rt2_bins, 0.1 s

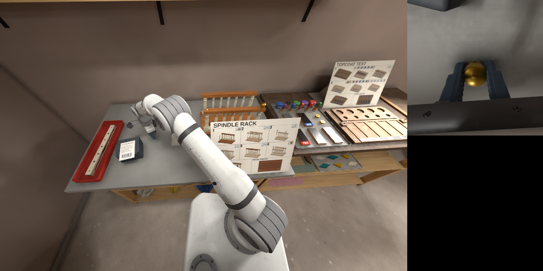R 513 524 16, 0 0 -100, 78 63 0, 26. Base. Camera -1 156 706, 62 5 -79, 8 -100 0

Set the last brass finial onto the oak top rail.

0 128 128 137 128 128 128 255 128 128 128
